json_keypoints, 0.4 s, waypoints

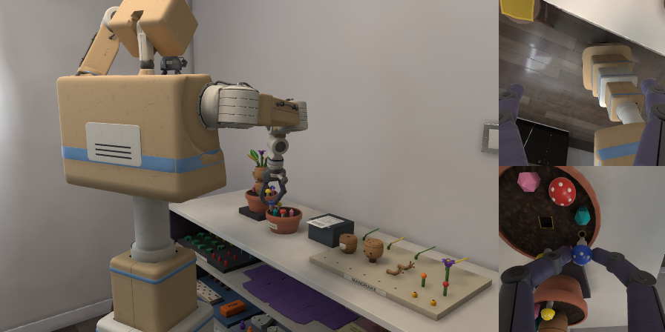R 511 -124 111, 13 16 -98, -80 60 0, 19, tips 0 -18 145, 0 17 146. L 404 245 505, 0 0 -100, 0 -100 0, 126, tips 0 75 146, 0 -74 147. Base. Camera -842 -809 565, 85 49 -20, 50 -87 -1
{"right": {"points": [495.7, -143.3, 228.9, 526.5, -135.3, 111.6, 495.4, -112.0, 111.4], "thumb": [0.0, -18.4, 145.4], "index": [0.0, 17.1, 145.9]}, "left": {"points": [403.9, 245.3, 624.9, 403.6, 172.3, 504.9, 403.6, 318.4, 504.9], "thumb": [0.0, 74.5, 146.0], "index": [0.0, -74.1, 146.5]}, "base": [0.0, 0.0, 0.000]}

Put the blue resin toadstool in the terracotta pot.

{"right": {"points": [493.9, -145.3, 224.8, 519.8, -132.9, 107.7, 500.5, -118.4, 107.4], "thumb": [0.0, -7.4, 140.9], "index": [0.0, -0.4, 138.7]}, "base": [0.2, 0.1, 0.000]}
